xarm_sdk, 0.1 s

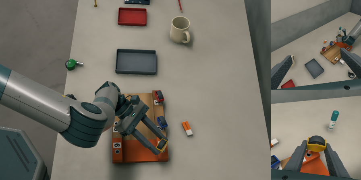R 561 -623 86, 32 -77 -56, -92 -38 0, 46. L 604 -13 538, 30 -78 -54, -93 -37 1, 128. Camera 52 -1121 1392, 36 46 -81, 81 -58 3
right.set_servo_cartesian([560.7, -623.2, 85.5, -179.6, -56.0, -67.8])
right.set_gripper_position(305)
left.set_servo_cartesian([604.0, -12.9, 537.9, 179.0, -57.1, -67.5])
left.set_gripper_position(850)

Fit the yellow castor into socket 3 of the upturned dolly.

right.set_servo_cartesian([561.9, -622.8, 81.9, -179.6, -56.0, -67.9])
right.set_gripper_position(239)
left.set_servo_cartesian([604.1, -12.9, 537.8, 179.0, -57.2, -67.6])
